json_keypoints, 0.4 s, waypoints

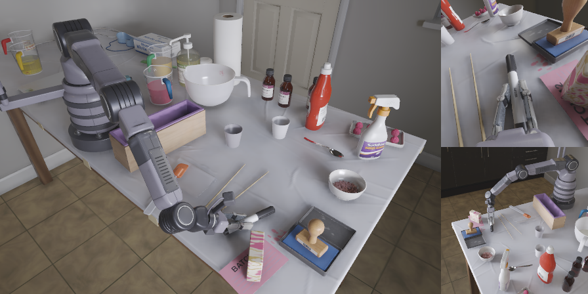R 597 177 17, 8 84 -54, 100 -9 0, 17. Camera 983 -146 633, -66 44 -61, 55 83 0
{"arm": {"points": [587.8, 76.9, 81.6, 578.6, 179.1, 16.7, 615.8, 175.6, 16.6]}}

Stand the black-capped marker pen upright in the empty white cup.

{"arm": {"points": [573.8, 105.4, 141.3, 568.9, 202.0, 69.6, 589.3, 202.2, 71.4]}}
